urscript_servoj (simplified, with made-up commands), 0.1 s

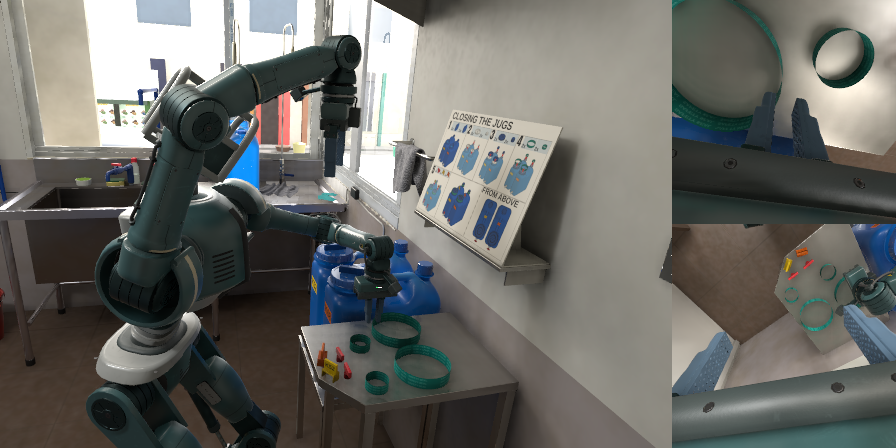R joints 162 2 -127 61 -16 109 -134, 352 -24 1316, 0 0 -100, 0 100 0, 110. L joints 65 41 -66 103 -108 101 -10, 454 187 861, 0 3 -100, -92 -40 -1, 18. Torso joints 343. Base. Camera 467 -880 1482, -12 94 -32, 99 14 6
right: servoj([2.8340, 0.0270, -2.2178, 1.0663, -0.2747, 1.8938, -2.3328])
right: rq_move(0)
left: servoj([1.1308, 0.7185, -1.1577, 1.8054, -1.8814, 1.7707, -0.1739])
left: rq_move(213)
set_torso([0.343])
set_base([0.000, 0.000, 0.0000])

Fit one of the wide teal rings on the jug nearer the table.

left: servoj([1.1258, 0.7183, -1.1573, 1.7993, -1.8798, 1.7659, -0.1819])
set_base([0.000, 0.000, 0.0001])
